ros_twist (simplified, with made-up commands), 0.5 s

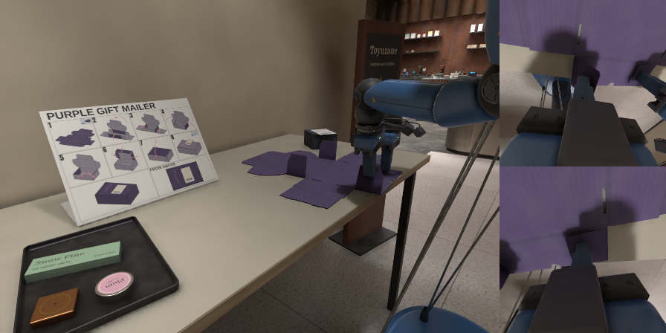R 332 -141 22, 0 0 -100, 11 -99 0, 0. L 310 41 61, 3 -24 -97, 10 -97 24, 0. Base. Camera -7 816 335, 69 -66 -31, -70 -71 -3

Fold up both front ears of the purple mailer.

right_twist: {linear: {x: 0.000, y: 0.000, z: 0.000}, angular: {x: 0.00, y: 0.00, z: 0.00}}
right_gripper: {position: 0.000}
left_twist: {linear: {x: 0.009, y: -0.067, z: -0.084}, angular: {x: 0.45, y: 0.06, z: 0.00}}
left_gripper: {position: 0.000}
cmd_vel: {linear: {x: 0.000, y: 0.000}, angular: {z: 0.000}}
